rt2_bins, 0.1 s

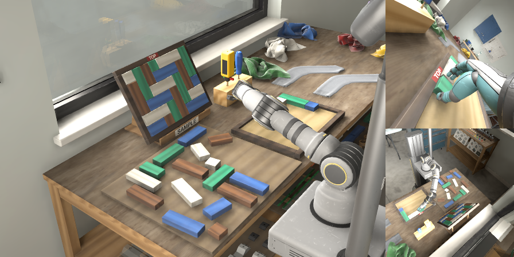R 547 -382 37, -4 -26 -96, 0 -97 26, 47, tips 13 10 105, 18 69 105, 3 69 105. Base. Camera -294 1040 959, 55 -65 -52, -78 -63 -3

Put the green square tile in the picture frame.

0 128 127 128 128 128 128 95 128 128 128 128 128 128 128 128 128 128 128 128
